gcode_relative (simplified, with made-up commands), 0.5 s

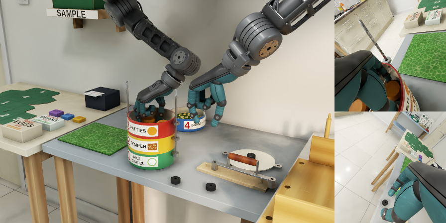R -99 -261 1001, 0 0 -100, 0 100 0, 16, tips 15 25 124, 15 69 126, 6 43 74, -10 41 66. L 93 31 887, 8 11 -99, 70 -71 -2, 30, tips 15 -16 124, 15 -78 126, 6 -43 74, -10 -40 66. Base. Camera -814 -603 1294, 80 50 -33, 53 -85 0

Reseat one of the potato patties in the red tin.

T1 G91 G1 X0.0 Y0.0 Z0.0 A0.0 B0.0 C0.0 S16.1
T2 G91 G1 X-0.3 Y-0.3 Z1.1 A0.0 B0.0 C0.0 S10.3
T2 M100 (thumb) 0.2 -6.7 -0.8
T2 M100 (index) -0.1 8.5 -0.8
T2 M100 (middle) 0.0 0.0 -1.9
T2 M100 (ring) 0.0 -0.1 -1.7
